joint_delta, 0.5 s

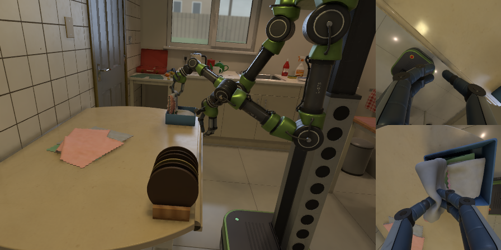R joints 31 20 94 22 -68 154, 616 -483 962, 19 -1 -98, -98 8 -19, 0, tips 0 -11 145, 12 5 147, -12 5 147. L joints -15 -11 128 27 -77 147, 421 64 934, 8 -11 -99, 61 -78 13, 14, tips 0 16 145, 12 -15 147, -12 -15 147. Torso joints 656. Base. Camera 471 1049 1342, 3 -93 -36, -100 -6 6

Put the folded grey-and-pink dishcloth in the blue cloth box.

R505479495508528483500t500526486i500479488m500479489 L500500500500500500501t500500500i500500500m500500500 B500500500
